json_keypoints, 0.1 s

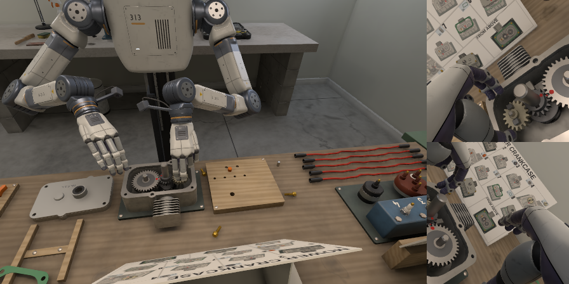R 517 -116 168, 34 8 -94, 76 56 32, 96, tips 15 -12 123, 21 106 124, 4 106 125, -13 107 122, -28 104 102. L 512 58 115, -1 2 -100, -100 2 2, 54, tips 15 -12 124, 24 -81 125, 6 -82 126, -10 -40 66, -22 -39 59. Base. Camera 991 64 604, -76 14 -63, 16 99 3
{"right": {"points": [476.3, -126.3, 281.0, 472.4, -148.8, 149.7, 561.0, -84.0, 187.2], "thumb": [15.0, -12.1, 123.1], "index": [21.1, 105.7, 124.2], "middle": [4.0, 106.4, 125.3], "ring": [-12.5, 106.7, 121.6], "little": [-28.1, 104.4, 102.2]}, "left": {"points": [513.4, 56.0, 235.3, 474.5, 59.0, 115.9, 548.8, 57.3, 114.8], "thumb": [15.1, -12.3, 124.3], "index": [24.0, -81.3, 125.4], "middle": [6.2, -82.0, 125.6], "ring": [-9.9, -40.1, 66.2], "little": [-21.7, -39.4, 59.2]}, "base": [0.0, 0.0, 0.000]}

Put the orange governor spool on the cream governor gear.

{"right": {"points": [476.4, -126.4, 281.0, 472.5, -148.9, 149.7, 561.1, -84.0, 187.1], "thumb": [14.9, -12.0, 123.1], "index": [21.1, 105.6, 124.3], "ring": [-12.6, 106.7, 121.6]}, "left": {"points": [513.5, 56.0, 244.3, 474.5, 59.0, 124.9, 548.7, 57.3, 123.7], "thumb": [15.0, -12.5, 124.3], "index": [24.0, -82.1, 125.4], "middle": [6.3, -81.8, 125.6], "ring": [-9.9, -40.1, 66.3], "little": [-21.3, -39.5, 58.4]}, "base": [0.0, -0.1, 0.000]}
